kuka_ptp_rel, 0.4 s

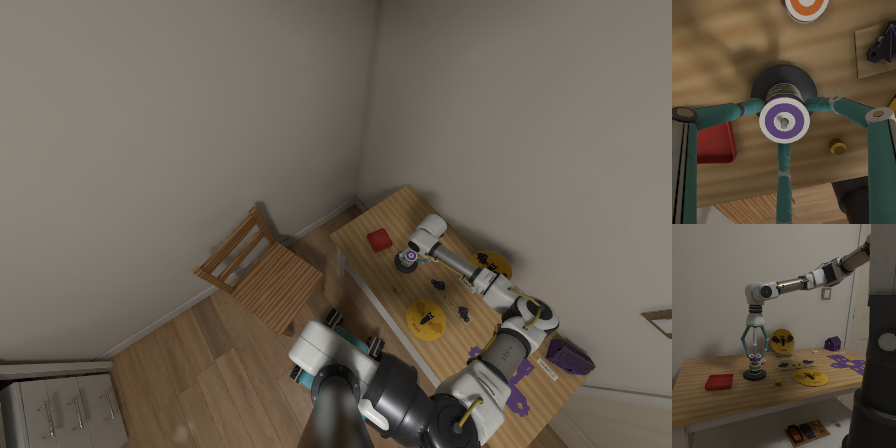R joints 73 27 -101 100 71 -75 -126, 533 -37 94, 0 0 -100, -92 -40 0, 53, tips 0 -32 200, 29 17 200, -28 17 200. Torso joints 490. Base. Camera 30 28 1214, 37 24 -90, 54 -84 0

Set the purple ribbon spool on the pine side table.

PTP_REL {A1 0.03, A2 0.06, A3 0.01, A4 0.10, A5 0.01, A6 -0.03, A7 0.03}
GRIP(35.5)
SET_thumb({thumb_x 0.0, thumb_y 8.6, thumb_z -1.6})
SET_index({index_x -8.9, index_y -4.4, index_z -2.1})
SET_middle({middle_x 11.5, middle_y -6.7, middle_z -2.7})
